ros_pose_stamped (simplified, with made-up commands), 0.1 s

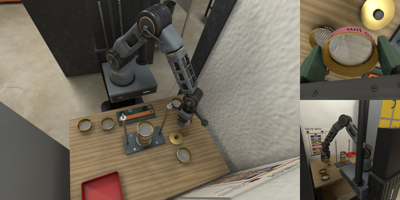R 438 259 132, 10 6 -99, 47 -88 -1, 80. Base. Camera 689 -90 807, -52 25 -82, 33 94 8
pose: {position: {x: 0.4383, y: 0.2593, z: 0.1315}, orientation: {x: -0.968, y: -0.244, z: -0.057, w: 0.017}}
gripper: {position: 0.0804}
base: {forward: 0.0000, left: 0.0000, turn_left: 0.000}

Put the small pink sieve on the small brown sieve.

pose: {position: {x: 0.4101, y: 0.2206, z: 0.1534}, orientation: {x: -0.978, y: -0.198, z: -0.058, w: 0.015}}
gripper: {position: 0.0705}
